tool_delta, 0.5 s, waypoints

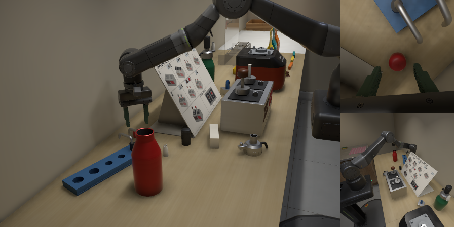R -138 479 1039, 0 100 0, -95 0 -32, 57. Base. Camera 540, -2 40 92, 100 4 0

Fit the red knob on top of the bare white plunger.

R500501546500500500500 B500500500
